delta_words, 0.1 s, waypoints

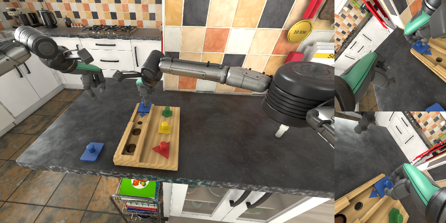R -93 347 484, 0 100 0, -40 0 92, 15, tips 15 26 124, 15 68 126, 7 44 67, -10 41 60, -22 40 54. L -250 279 438, -1 100 1, -25 1 -97, 17, tips 15 -24 124, 15 -69 125, 7 -43 74, -10 -41 66, -21 -39 59. Base. Camera 414, 1 64 77, 100 -1 0

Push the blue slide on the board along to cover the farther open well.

R right 6 near 51 open 1t500500500i500500500m500499505r500500504l500500503 L right 0 tipaway 0 open 1t500500500i500500500m500500499l500500500 B500500500
